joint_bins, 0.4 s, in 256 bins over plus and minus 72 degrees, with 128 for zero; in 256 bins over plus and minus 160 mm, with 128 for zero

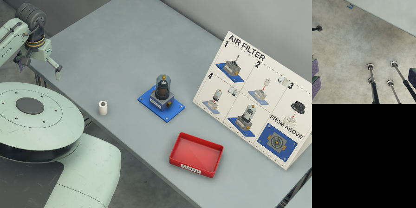R joints -92 111 68 105 -116 -104 -20, 580 245 1034, 0 0 -100, 0 -100 0, 120. Torso joints 618. Base. Camera -440 -416 2341, 61 15 -78, 31 -95 6

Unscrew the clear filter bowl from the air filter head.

131 128 126 128 127 127 132 170 128 128 128 128
